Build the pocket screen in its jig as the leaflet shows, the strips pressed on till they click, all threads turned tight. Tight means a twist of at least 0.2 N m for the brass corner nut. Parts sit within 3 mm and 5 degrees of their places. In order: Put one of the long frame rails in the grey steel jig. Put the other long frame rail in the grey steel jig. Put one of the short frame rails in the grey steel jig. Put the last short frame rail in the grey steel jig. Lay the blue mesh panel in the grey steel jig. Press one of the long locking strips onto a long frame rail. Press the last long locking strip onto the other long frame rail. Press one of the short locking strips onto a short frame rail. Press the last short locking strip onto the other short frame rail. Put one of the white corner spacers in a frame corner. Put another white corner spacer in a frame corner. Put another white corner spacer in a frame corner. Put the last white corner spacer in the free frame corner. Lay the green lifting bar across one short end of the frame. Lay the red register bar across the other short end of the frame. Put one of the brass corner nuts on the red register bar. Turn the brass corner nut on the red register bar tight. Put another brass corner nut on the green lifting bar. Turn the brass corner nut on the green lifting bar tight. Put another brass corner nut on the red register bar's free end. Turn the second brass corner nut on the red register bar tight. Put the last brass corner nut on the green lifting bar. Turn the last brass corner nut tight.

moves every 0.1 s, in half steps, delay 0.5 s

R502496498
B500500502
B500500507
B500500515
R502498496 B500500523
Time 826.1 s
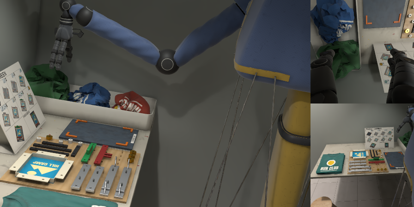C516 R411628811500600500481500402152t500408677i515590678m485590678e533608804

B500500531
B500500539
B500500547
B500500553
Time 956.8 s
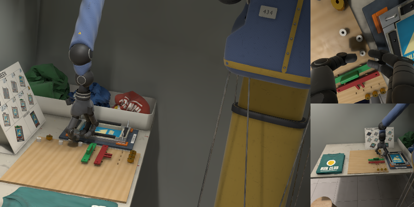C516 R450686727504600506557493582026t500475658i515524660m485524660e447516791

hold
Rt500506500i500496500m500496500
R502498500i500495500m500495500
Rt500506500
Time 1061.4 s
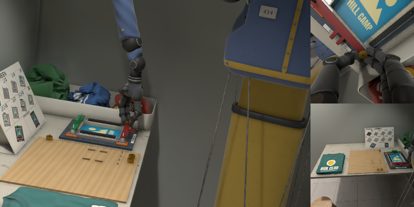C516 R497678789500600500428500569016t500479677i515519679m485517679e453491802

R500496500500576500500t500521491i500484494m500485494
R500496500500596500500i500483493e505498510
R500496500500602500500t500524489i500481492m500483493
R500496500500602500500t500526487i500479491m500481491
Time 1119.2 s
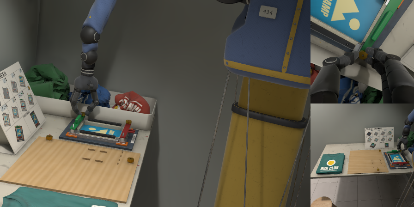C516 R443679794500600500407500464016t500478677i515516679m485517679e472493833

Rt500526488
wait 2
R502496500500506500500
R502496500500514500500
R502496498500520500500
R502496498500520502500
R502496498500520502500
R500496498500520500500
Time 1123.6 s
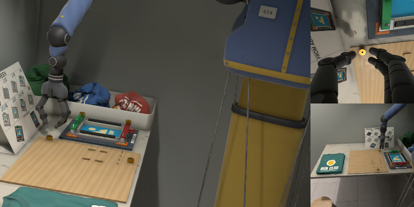C516 R417677733500600500599500484035t500471676i515528678m485528678e449509798

hold
hold
R502496502
R504496504
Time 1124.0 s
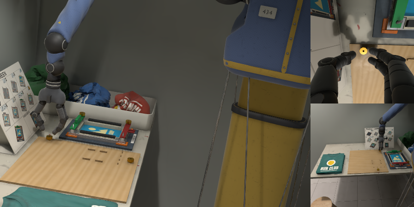C516 R416681732500600500599500489035t500471676i515528678m485528678e449511796

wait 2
R502496500
hold
R504504500
R506520500
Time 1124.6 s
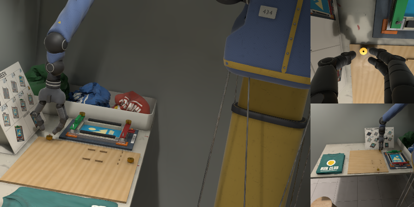C516 R417681732500600500599500489035t500471676i515528678m485528678e449511796

R506532502
R504534500
R502524500
R504510502
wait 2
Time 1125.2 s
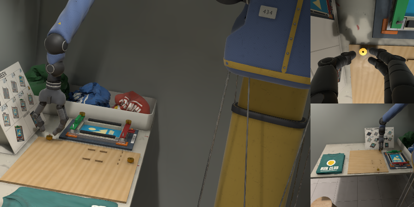C516 R417684732500600500599500489035t500471676i515528678m485528678e448513794

Rt500505500i500496500m500496500
hold
Ri500496500
Rt500505500i500496500m500496500
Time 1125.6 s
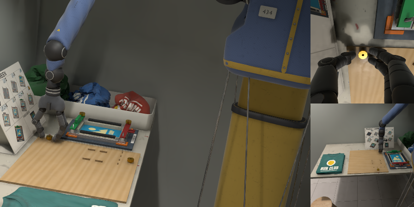C516 R417688732500600500599500489035t500471676i515528678m485528678e447515792

Rt500505500i500496500m500496500
Ri500496500m500496500
Rt500505500i500496500m500496500
Rt500499500i500496500m500496500
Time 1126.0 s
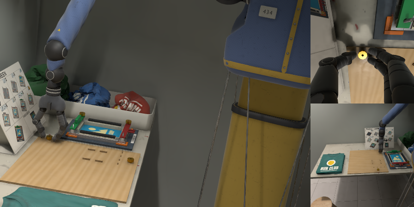C516 R417688732500600500599500489028t500475676i515525678m485525678e447515792

Ri500501500m500500501
Rt500505498i500497499m500498499
Rt500511496i500495498m500496498
Rt500513496i500491497m500492497
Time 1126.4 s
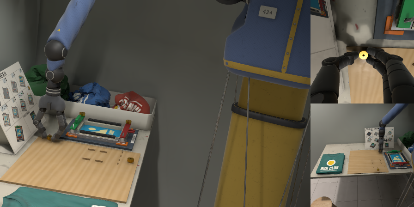C516 R417688732500600500599500489019t500479677i515521678m485521678e447515792

Rm500491497
Ri500491497
Rm500491497
hold
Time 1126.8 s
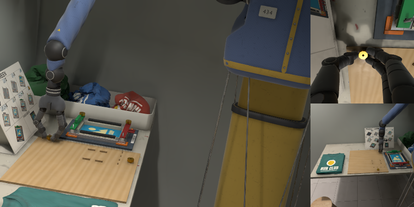C516 R417688732500600500599500489018t500480676i515520678m485520678e447515792

hold
R502474500500498500500
R506448502500494498500
R522424507500478496500
